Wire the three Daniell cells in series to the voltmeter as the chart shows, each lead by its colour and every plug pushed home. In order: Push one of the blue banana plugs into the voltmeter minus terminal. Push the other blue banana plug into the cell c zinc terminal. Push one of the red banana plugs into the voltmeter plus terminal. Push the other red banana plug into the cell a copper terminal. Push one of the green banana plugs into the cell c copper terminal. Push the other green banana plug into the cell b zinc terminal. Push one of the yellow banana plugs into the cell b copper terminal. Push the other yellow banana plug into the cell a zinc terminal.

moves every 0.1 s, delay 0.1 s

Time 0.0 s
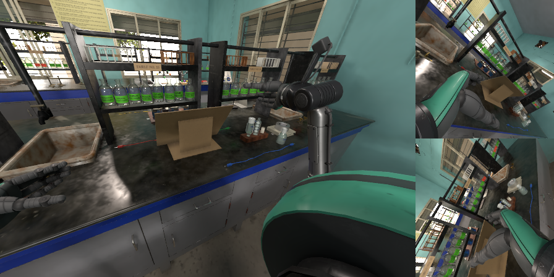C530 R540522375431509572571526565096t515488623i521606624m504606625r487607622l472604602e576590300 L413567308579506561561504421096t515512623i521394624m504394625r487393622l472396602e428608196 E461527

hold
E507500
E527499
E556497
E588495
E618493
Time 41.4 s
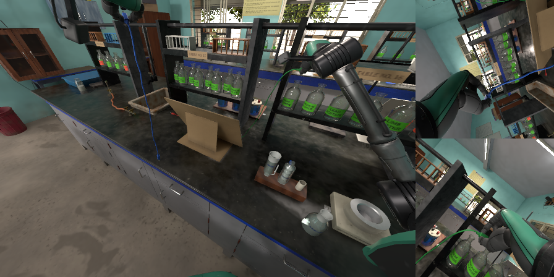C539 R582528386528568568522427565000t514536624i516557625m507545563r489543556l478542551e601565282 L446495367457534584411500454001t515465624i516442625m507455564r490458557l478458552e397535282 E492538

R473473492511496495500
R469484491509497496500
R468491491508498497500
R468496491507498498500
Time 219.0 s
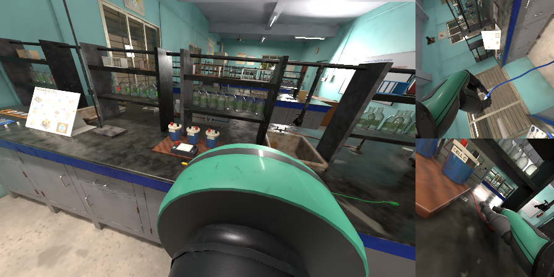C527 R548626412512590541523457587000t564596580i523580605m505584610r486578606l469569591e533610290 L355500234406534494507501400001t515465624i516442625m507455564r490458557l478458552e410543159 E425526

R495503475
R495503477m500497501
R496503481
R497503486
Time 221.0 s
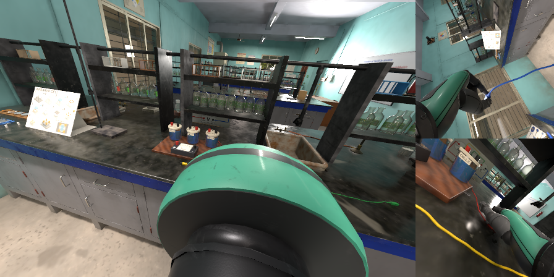C527 R545626400511591541523458588000t564596580i523580605m505584610r486578606l469569591e531612277 L355500234406534494507501400001t515465624i516442625m507455564r490458557l478458552e410543159 E425526

Rm500496501
hold
Rm500497501
hold
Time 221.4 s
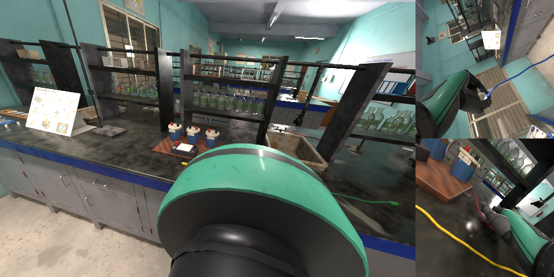C527 R545626400511591541523458588000t564596580i523580605m505584611r487578605l469569591e531611277 L355500234406534494507501400001t515465624i516442625m507455564r490458557l478458552e410543159 E425526

hold
Rr499500500
hold
hold
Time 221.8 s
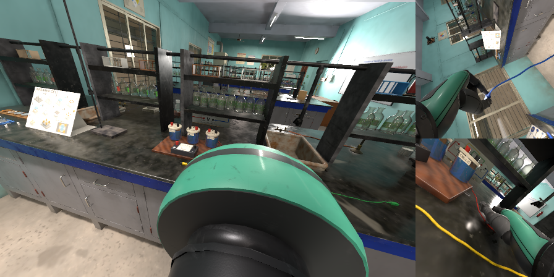C527 R545626400511591541523458588000t564596580i523580605m505584611r487578605l469569591e531611277 L355500234406534494507501400001t515465624i516442625m507455564r490458557l478458552e410543159 E425526

hold
hold
Rm500498501
hold
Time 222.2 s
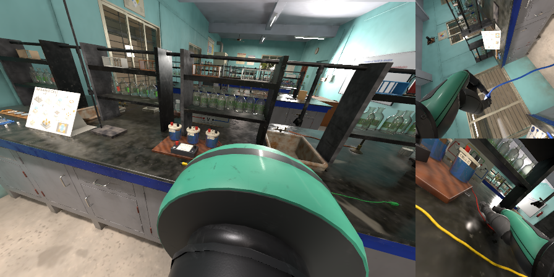C527 R545626400511591541523458588000t564596580i523580605m505584611r486578605l469569591e531611277 L355500234406534494507501400001t515465624i516442625m507455564r490458557l478458552e410543159 E425526

hold
hold
hold
hold
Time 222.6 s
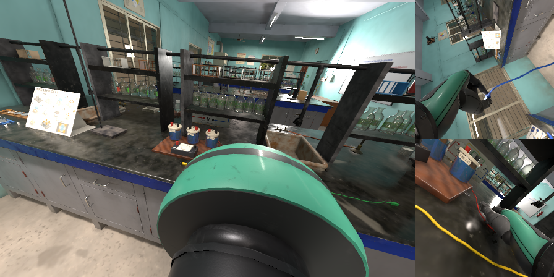C527 R545626400511591541523458588000t564596580i523580605m505584611r486578605l469569591e531611277 L355500234406534494507501400001t515465624i516442625m507455564r490458557l478458552e410543159 E425526

hold
hold
hold
hold
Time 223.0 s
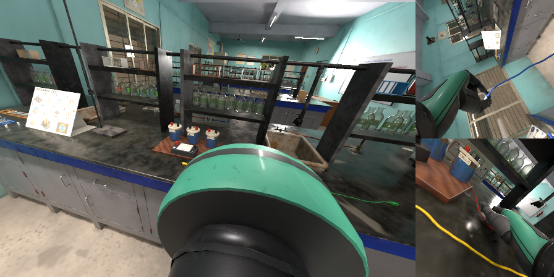C527 R545626400511591541523458588000t564596580i523580605m505584611r486578605l469569591e531611277 L355500234406534494507501400001t515465624i516442625m507455564r490458557l478458552e410543159 E425526

Rm500499501
hold
hold
hold
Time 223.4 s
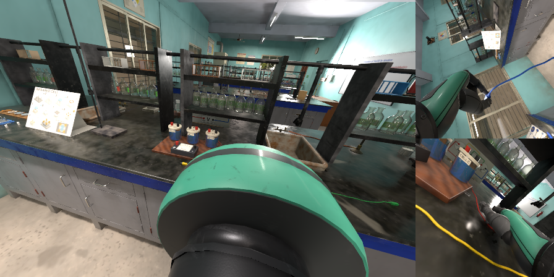C527 R545626400511591541523458588000t564596580i523580605m505584611r486578605l469569591e531611277 L355500234406534494507501400001t515465624i516442625m507455564r490458557l478458552e410543159 E425526

hold
hold
hold
hold
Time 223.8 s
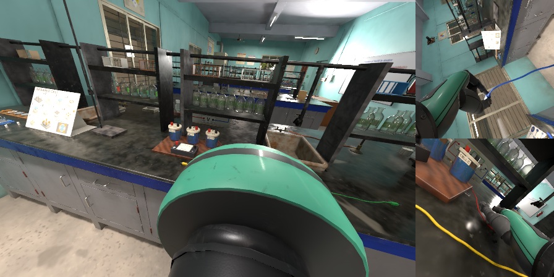C527 R545626400511591541523458588000t564596580i523580605m505584611r486578605l469569591e531611277 L355500234406534494507501400001t515465624i516442625m507455564r490458557l478458552e410543159 E425526

hold
hold
hold
Rm499499502
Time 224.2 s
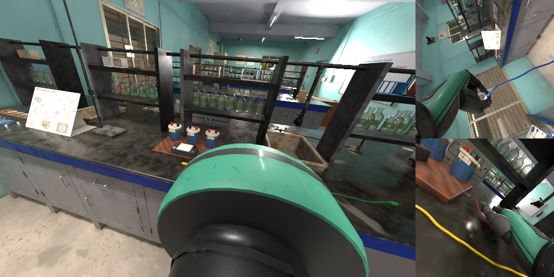C527 R545626400511591541523458588000t564596580i523580605m505584611r486578605l469569591e531611277 L355500234406534494507501400001t515465624i516442625m507455564r490458557l478458552e410543159 E425526

hold
hold
Rm500499501
hold
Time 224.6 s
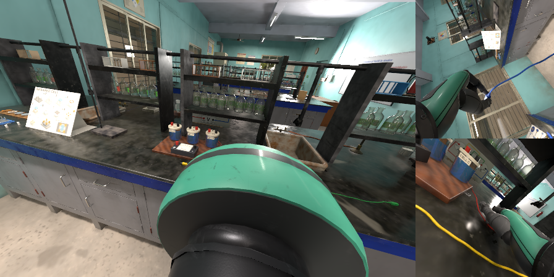C527 R545626400511591541523458588000t564596580i523580605m504584611r486578605l469569591e531612277 L355500234406534494507501400001t515465624i516442625m507455564r490458557l478458552e410543159 E425526

hold
hold
hold
hold
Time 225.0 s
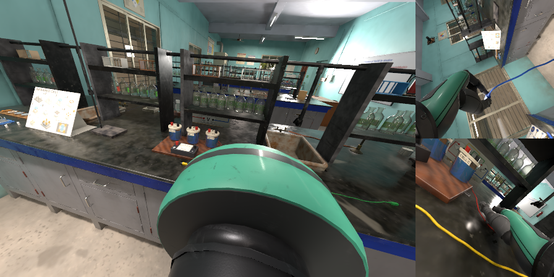C527 R545626400511591541523458588000t564596580i523580605m505584611r486578605l469569591e531612277 L355500234406534494507501400001t515465624i516442625m507455564r490458557l478458552e410543159 E425526

hold
hold
hold
hold
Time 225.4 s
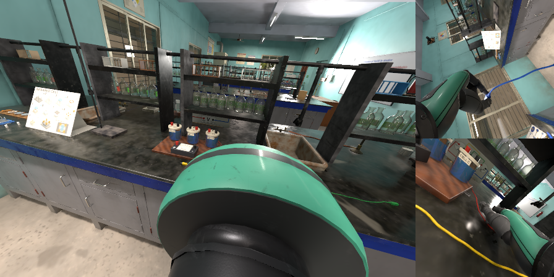C527 R545626400511591541523458588000t564596580i523580605m505584611r486578605l469569591e531612277 L355500234406534494507501400001t515465624i516442625m507455564r490458557l478458552e410543159 E425526

hold
hold
hold
Rm501499501
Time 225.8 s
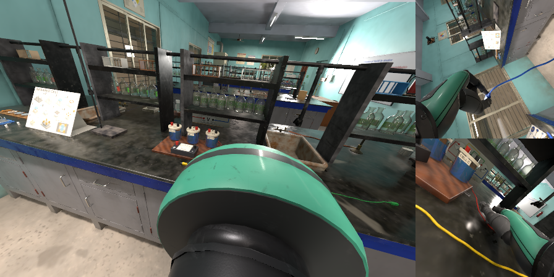C527 R545626400511591541523458588000t564596580i523580605m505584611r486578605l469569591e531612277 L355500234406534494507501400001t515465624i516442625m507455564r490458557l478458552e410543159 E425526

hold
hold
Rm500499501
hold
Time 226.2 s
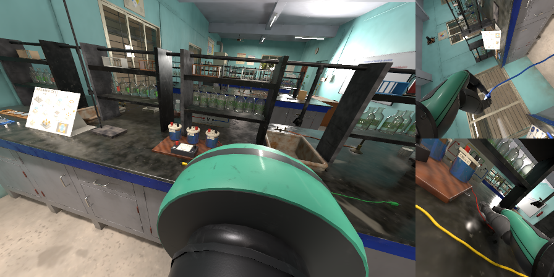C527 R545626400511591541523458587000t564596580i523580605m505584611r486578605l469569591e531612277 L355500234406534494507501400001t515465624i516442625m507455564r490458557l478458552e410543159 E425526

hold
hold
hold
hold
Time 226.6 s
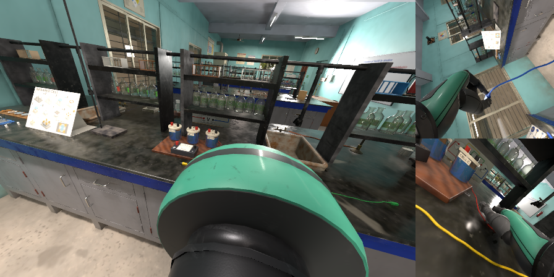C527 R545626400511591541524458587000t564596580i523580605m505584611r486578605l469569591e531612277 L355500234406534494507501400001t515465624i516442625m507455564r490458557l478458552e410543159 E425526

Rm499499501
hold
hold
hold
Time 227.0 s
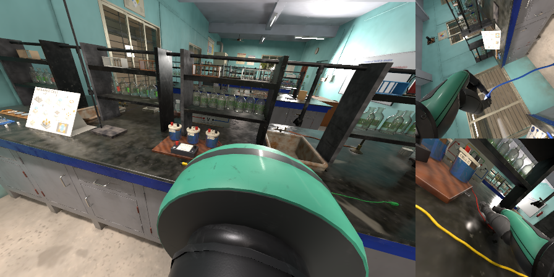C527 R545626400511591541523458588000t564596580i523580605m505584611r486578605l469569591e531612277 L355500234406534494507501400001t515465624i516442625m507455564r490458557l478458552e410543159 E425526

hold
hold
hold
Rm500499501
